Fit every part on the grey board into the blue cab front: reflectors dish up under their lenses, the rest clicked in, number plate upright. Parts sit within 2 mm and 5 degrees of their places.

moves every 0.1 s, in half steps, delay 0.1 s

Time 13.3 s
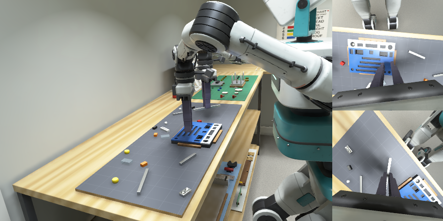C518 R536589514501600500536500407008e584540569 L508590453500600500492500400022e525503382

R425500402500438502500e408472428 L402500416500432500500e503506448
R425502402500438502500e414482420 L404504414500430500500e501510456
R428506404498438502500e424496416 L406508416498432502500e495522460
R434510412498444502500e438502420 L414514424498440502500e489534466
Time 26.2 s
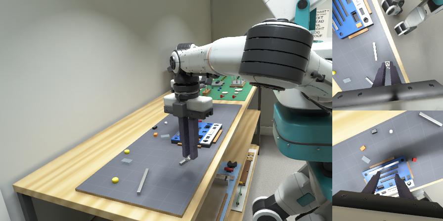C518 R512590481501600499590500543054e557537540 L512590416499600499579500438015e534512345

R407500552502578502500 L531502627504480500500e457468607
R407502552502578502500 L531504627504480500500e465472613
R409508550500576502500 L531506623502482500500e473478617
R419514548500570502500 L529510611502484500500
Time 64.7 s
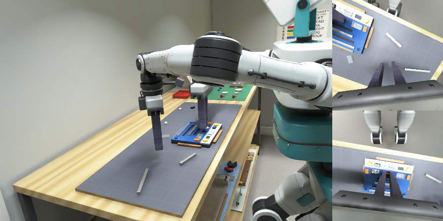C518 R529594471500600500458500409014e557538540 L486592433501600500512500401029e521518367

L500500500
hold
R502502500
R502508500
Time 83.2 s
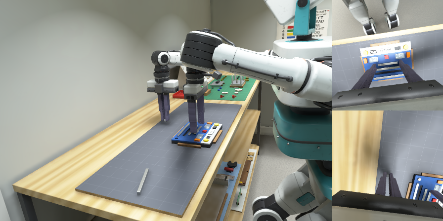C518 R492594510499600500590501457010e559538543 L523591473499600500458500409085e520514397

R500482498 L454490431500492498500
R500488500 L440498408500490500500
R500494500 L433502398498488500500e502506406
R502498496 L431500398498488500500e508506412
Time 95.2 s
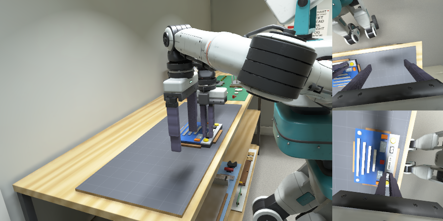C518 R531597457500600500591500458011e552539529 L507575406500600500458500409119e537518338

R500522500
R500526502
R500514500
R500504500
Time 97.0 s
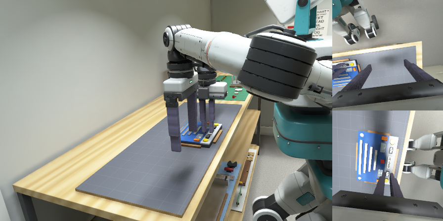C518 R531592457500600500591500458016e552536529 L507575406500600500458500409119e537518338

R511492522500500500540
R523484547500500500540e519488546
R534480577500500500540
R545478599500500498540
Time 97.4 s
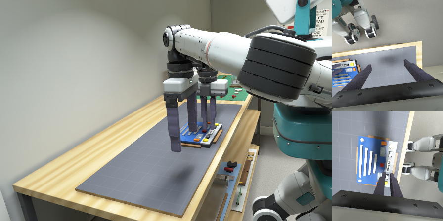C518 R534590464499600500591500458016e557535538 L507575406500600500458500409119e537518338

R551476611500500498540e569478600
R553474613502500500540e583466600
R553472613502500498540e590480592
R553472611500500498540e598496584
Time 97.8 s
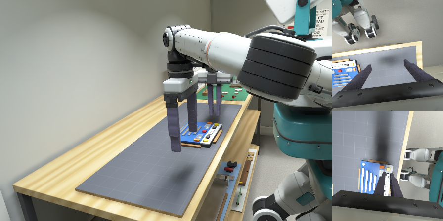C518 R543585486499600500591501458016e569531555 L507575406500600500458500409119e537518338

R551472613500500498525e606502575
R551472611502500498500
R547476599
R538480585
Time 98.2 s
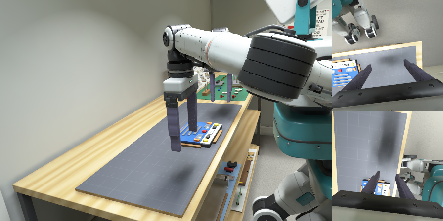C518 R554579510499600499591500458056e592531573 L507575406500600500458500409119e537518338

R528484561
R517490540
R508496518
R502498506
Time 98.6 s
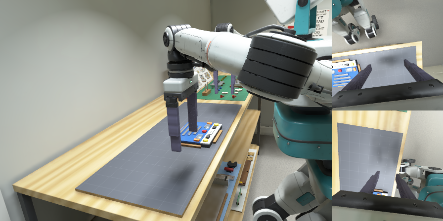C518 R561575524499600499591500458060e607533578 L507575406500600500458500409119e537518338

hold
hold
hold
hold
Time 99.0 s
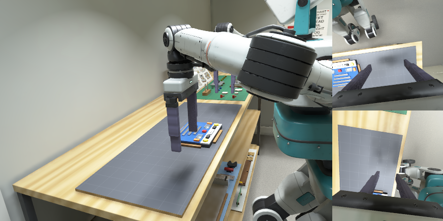C518 R561575525500600500591500458060e607533578 L507575406500600500458500409119e537518338

hold
hold
hold
hold
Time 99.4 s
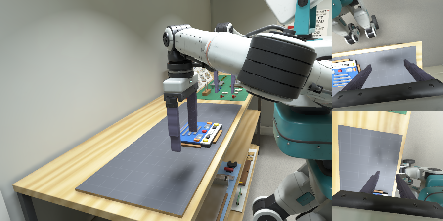C518 R561575525500600500591500458060e607533578 L507575406500600500458500409119e537518338

hold
hold
hold
hold
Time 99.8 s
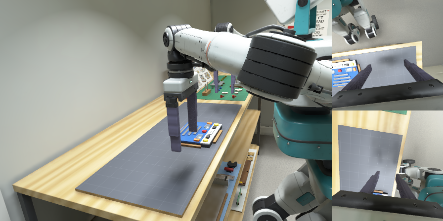C518 R561575525500600500591500458060e607533578 L507575406500600500458500409119e537518338

done
